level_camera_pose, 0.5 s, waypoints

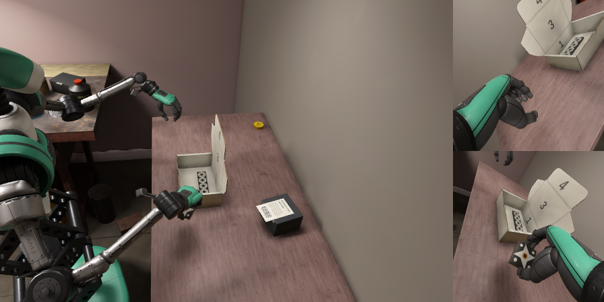R -84 831 715, 6 98 19, 36 -20 91, 49, tips 15 12 125, 24 76 126, 7 76 125, -10 44 56, -22 42 51. L -208 813 1235, 21 98 -7, -93 22 29, 29, tips 15 -24 124, 21 -69 126, 4 -69 125, -12 -70 122, -27 -72 109. Base. Camera 1805, 4 63 78, 100 -6 0
R479708429506598519536480591049t500500500i500500500m500500500r500500500l500500500 L448703559521598493407522529029t500500500i500500500m500500500r500500500l500500500 B500500500

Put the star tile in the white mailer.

R476707479498597522495478597034t502519498i499491499m499491498 L448703559521598493407522529030t500500501
